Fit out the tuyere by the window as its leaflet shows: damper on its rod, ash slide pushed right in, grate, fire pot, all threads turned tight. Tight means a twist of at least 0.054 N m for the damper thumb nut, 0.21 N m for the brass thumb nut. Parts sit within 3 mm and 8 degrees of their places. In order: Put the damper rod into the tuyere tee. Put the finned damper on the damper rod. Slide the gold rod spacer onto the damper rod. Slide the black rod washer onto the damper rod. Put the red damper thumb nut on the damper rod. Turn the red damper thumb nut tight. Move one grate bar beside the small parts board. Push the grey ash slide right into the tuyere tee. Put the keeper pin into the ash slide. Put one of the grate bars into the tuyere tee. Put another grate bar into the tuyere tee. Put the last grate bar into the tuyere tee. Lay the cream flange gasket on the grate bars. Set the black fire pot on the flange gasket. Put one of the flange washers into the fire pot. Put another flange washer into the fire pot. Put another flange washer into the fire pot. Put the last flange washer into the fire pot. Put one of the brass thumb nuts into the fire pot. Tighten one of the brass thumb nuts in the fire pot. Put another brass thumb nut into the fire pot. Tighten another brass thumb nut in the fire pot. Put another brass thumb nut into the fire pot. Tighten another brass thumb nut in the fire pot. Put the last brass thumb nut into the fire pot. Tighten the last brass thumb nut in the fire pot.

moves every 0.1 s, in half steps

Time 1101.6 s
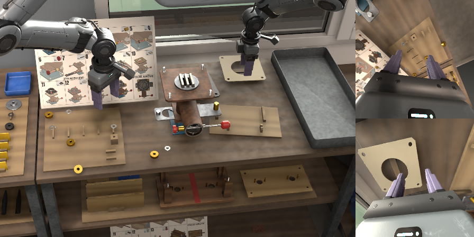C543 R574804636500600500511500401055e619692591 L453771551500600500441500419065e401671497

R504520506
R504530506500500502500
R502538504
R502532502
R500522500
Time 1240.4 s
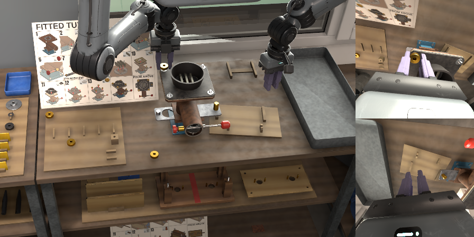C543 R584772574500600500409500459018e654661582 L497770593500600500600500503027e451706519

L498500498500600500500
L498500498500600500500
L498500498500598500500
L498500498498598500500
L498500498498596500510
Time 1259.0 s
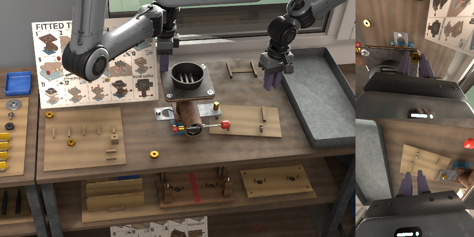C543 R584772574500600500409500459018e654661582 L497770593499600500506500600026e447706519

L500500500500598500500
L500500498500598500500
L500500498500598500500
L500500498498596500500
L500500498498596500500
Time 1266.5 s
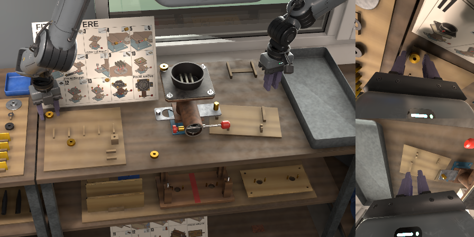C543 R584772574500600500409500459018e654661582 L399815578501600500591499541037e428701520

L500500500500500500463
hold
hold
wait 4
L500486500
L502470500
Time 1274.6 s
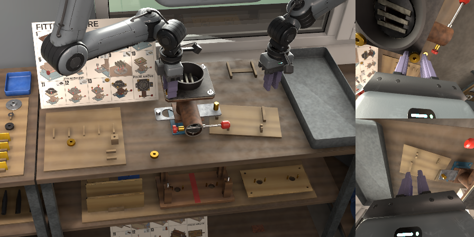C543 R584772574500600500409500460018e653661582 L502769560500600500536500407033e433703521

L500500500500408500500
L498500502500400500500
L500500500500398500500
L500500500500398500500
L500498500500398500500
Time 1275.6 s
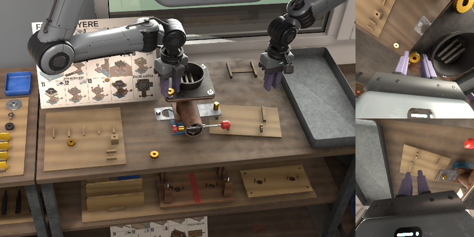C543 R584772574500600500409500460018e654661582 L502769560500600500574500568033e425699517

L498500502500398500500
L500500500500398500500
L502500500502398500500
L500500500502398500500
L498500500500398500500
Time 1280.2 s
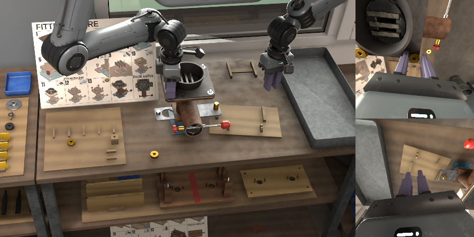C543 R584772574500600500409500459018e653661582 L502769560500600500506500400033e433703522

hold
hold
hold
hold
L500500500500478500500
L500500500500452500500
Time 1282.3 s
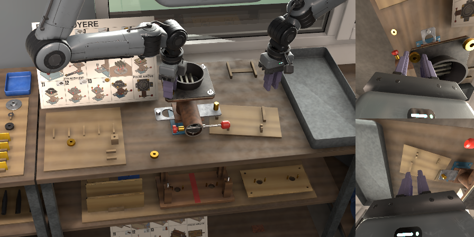C543 R584772574500600500409500460018e654661582 L502769560500600500518500598033e424699518

L500502500500398500500
L500502500500398500500
L500500500500400500500
L500500500500400500500e511508513
L502500500500398500500
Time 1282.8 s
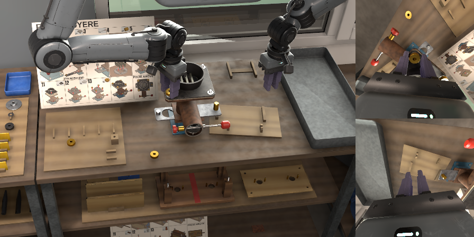C543 R584772574500600500409500460018e653661582 L502770560500600500428500569033e426700520

L502500500500398500500
L498500500500404500467
L500500502500422500500
L502500500500444500500
L500500500500470502500
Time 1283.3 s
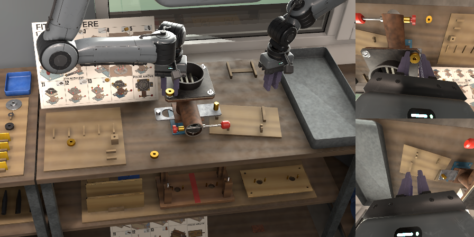C543 R584772574500600500409500460018e654661582 L502769560501600500400501496027e429702521

hold
L500500500500500500500
hold
hold
hold
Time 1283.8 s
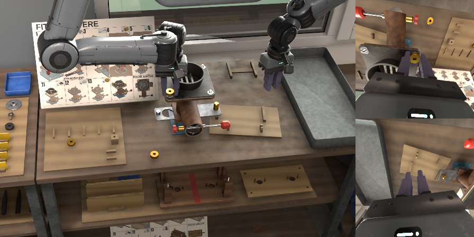C543 R584772574500600500409500459018e654661582 L502769560500600500400500492026e429702522

L500500500500522500500
L500500500500548500500
L500502500500574500500
L500502500500594500500
L500502500500602500500
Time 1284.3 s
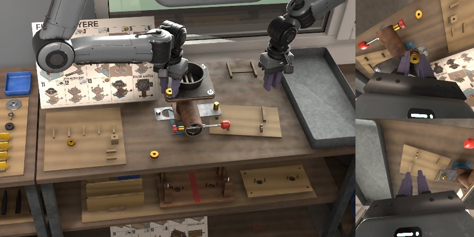C543 R584772574500600500409500459018e654661582 L502769560500600500415500552026e427700520

L500502500500604500500
L502502500500604500500
L502502500500602500500
L502502500500604500500
L502502500500604500500
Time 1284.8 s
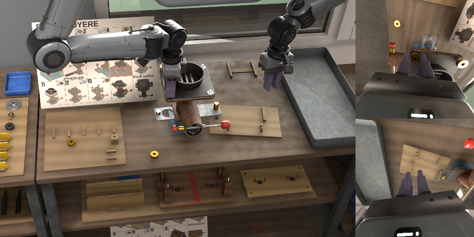C543 R584772574500600500409500460018e654661582 L502770561500600500498500600026e424699518

L502502500500604500500
L502502498500604500500
L502502498500602500500
L502502498500602500500
L502502498500604500500
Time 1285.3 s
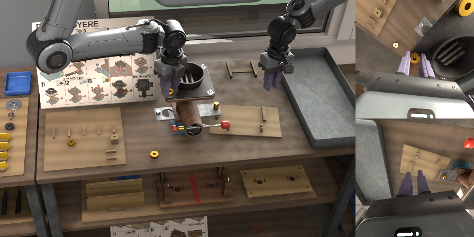C543 R584772574500600500409500460018e654661582 L502770561500600500583500555026e425699518

L502502498500604500500
L502502498500602500500
L500502498500602500500
L500502498500604500500e506504506
L500502498500604500500
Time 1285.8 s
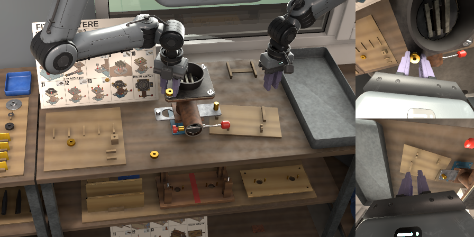C543 R584772574500600500409500460018e654661582 L502770561500600500591500460026e427700519

L500502498500602500500
L500502498500602500500
L500502498500602500500
L500502498500600500510
L500502498500582500507
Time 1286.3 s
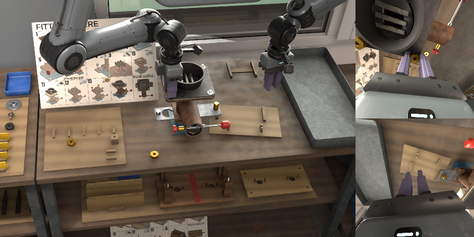C543 R584772574500600500409500460018e654661582 L502770561500600500526500404026e432703522

L498502500500556500500
L498502500500530500500
L500500500
hold
hold
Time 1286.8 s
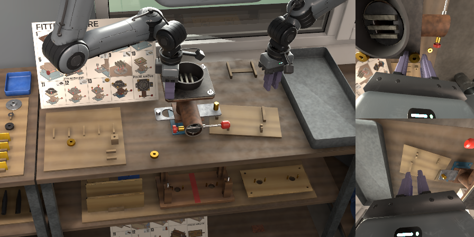C543 R584772574500600500409500459018e654661582 L502770560500600500499500400033e433704524

hold
hold
L500500500500478500500
L500500500500452500500
L500500500500428500500
L500500500500408500500
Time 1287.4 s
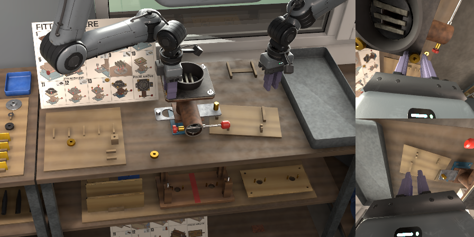C543 R584772574500600500409500459018e654661582 L502770561500600500532500405033e432703522

L500500500500400500500
L500498500500398500500
L500498500502398500500
L500500500502400500500
L498500502500400500500
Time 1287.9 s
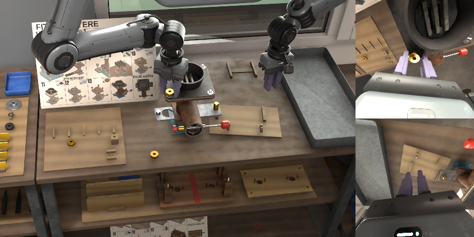C543 R584772574500600500409500459018e654661582 L502770561500600500597500475033e427701519

L500500500500400500500
L502498498500400500500
L500498502502400500500
L500500500502400500500
L498500502500400500500
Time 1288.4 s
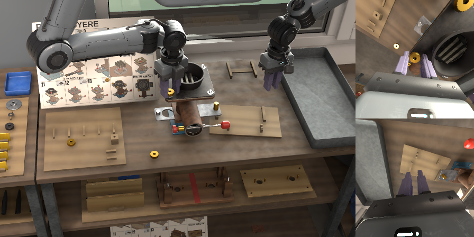C543 R584772574500600500409500460018e654661582 L502770560499600500581500559033e425699518

L500500500500400498500
L502500498500400500500
L498500502500398500500
L500500500500398500500
L500500498500400500500
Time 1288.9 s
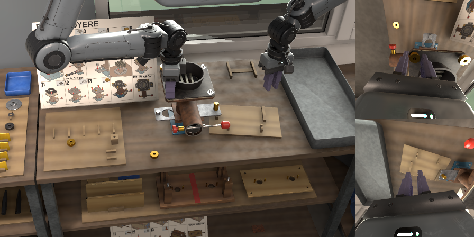C543 R584772574500600500409500459018e654661582 L502770560500600500486500599033e424699518

L500500500500400500500
L500500500500400500500e511508515
L500500500500400500500
L502500500500398500500
L500500500500402502467
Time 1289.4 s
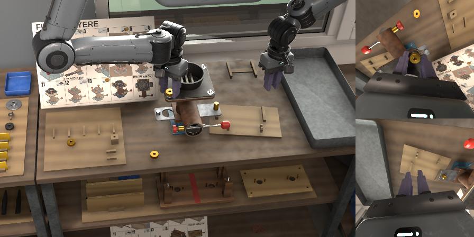C543 R584772574500600500409500459018e654661582 L502770560501600500410501544033e427701520

L500500502500422502500
L500500502500444500500
L500500498500470500500
hold
L500500502
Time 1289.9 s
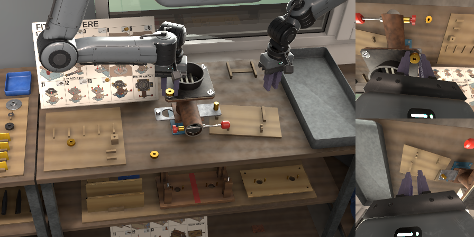C543 R584772574500600500409500459018e654661582 L502770560500600500400500500027e429702523

hold
hold
hold
L500500502500522500500
L500500502500548500500
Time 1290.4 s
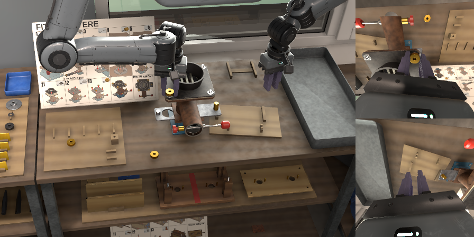C543 R584772574500600500409500459018e654661582 L502770560500600500401500512026e428702522

L500500502500574500500
L500500502500594500500
L502500502500602500500
L502500502500604500500
L502500502500606500500
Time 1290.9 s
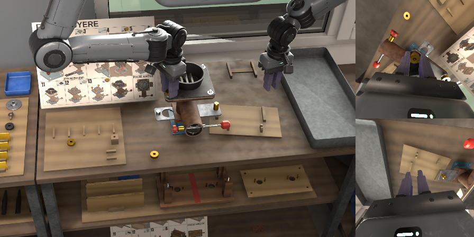C543 R584772574500600500409500459018e654661582 L502770560499600500448500586026e425700520

L502500500500606498500
L504500500500604498500
L504500500500604500500
L504500500500604500500
L504500498500604500500
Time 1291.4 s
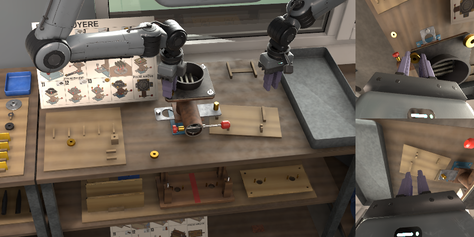C543 R584772574500600500409500459018e654661582 L502770561499600500545500590026e424699518

L504500498500604500500
L502500498500604498500
L502500498500604500500
L502500496500604500500
L502500496498604500500
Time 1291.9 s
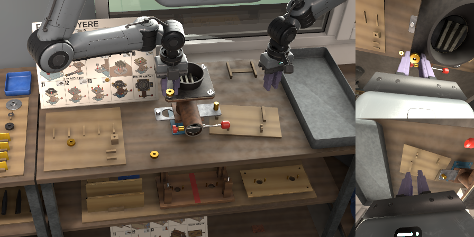C543 R584772574500600500409500460018e654661582 L502770561500600501600500510026e425700519

L502500496498604500500
L500500496500602500500
L500500496500602500500e507504509
L500500496500602500500
L498500496500604500500
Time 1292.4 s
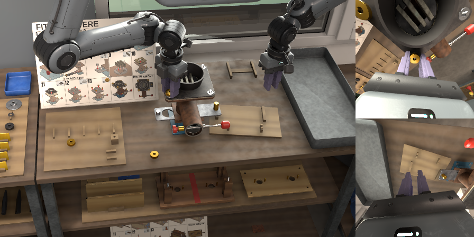C543 R584772574500600500409500459018e654661582 L502770561500600501570500429026e429701521

L498500498500604502500
L498500498500600502510
L498500498500580500507
L498500498500556500500e501502508
L498500500500530500500
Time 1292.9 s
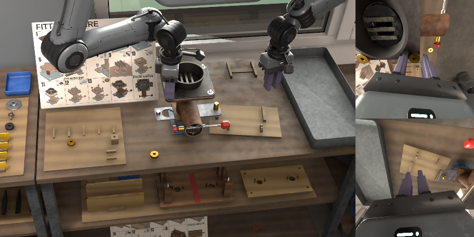C543 R584772574500600500409500459018e653661582 L502770560501600500495500400036e433703524

hold
hold
hold
hold
hold
L500500500500478500500
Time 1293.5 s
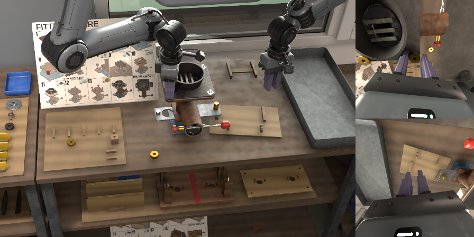C543 R584772574500600500409500459018e653661582 L502770561501600500494500400033e433703524

L500500500500454500500
L500500500500430500500
L500500500500408500500
L500500498500400500500
L500500500500400500500
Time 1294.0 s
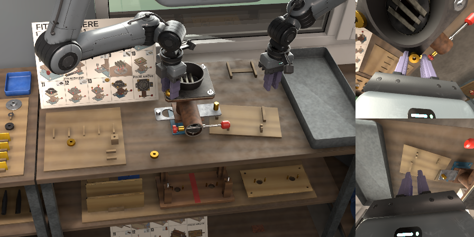C543 R584772574500600500409500459018e653661582 L502770560500600500566500425033e430702520

L500498502500400500500
L500498500500400500500
L500500498502402500500
L498500500502400500500
L498498502500400500500
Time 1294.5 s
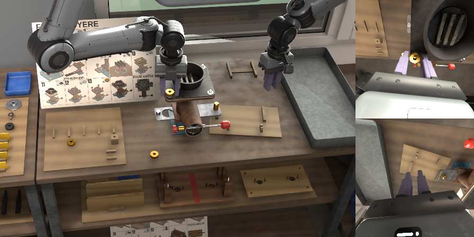C543 R584772574500600500409500460018e653661582 L502770561500600500599500514033e425699519

L502500498500402500500
L502500500500400500500
L498500504500400500500
L500500498500400500500
L500500500502400500500
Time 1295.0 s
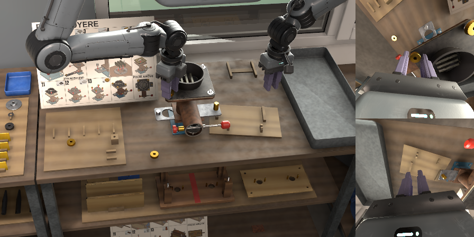C543 R584772574500600500409500460018e653661582 L502770560500600500544500590033e424699517

L500498502502402500500
L500500500500402500500
L500500500498400500500
L500500500500400500500
L500500500500400500500
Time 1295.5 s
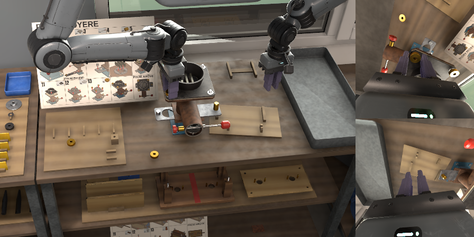C543 R584772574500600500409500459018e653661582 L502770560500600500460500592033e425699519

L500500502500400500500e511510513
L502500498500400500500
L500500500500404500467
L498500500500422500500
L500500500500444500500
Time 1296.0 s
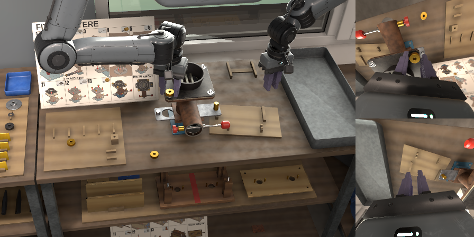C543 R584772574500600500409500460018e654661582 L502770560501600500403501525033e428701520

L500500502500472502500
L500500502500492502500
hold
hold
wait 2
L500500502500522500500
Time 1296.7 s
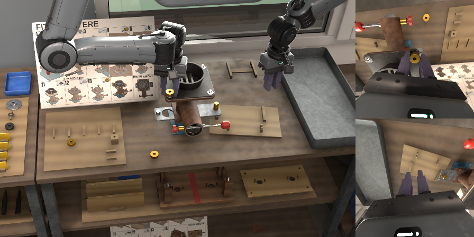C543 R584772574500600500409500459018e654661582 L502770560500600500401500512027e428702522

L500500502500548500500
L500500502500572500500
L502500502500592500500
L502500502502602500500
L502500500502602500500
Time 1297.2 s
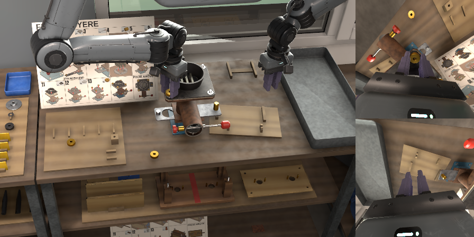C543 R584772574500600500409500459018e654661582 L502770560500600500434500575027e425700520

L502500500500602500500
L502500500500602500500
L502500500500602500500
L502500500500600500500
L502500498500600500500
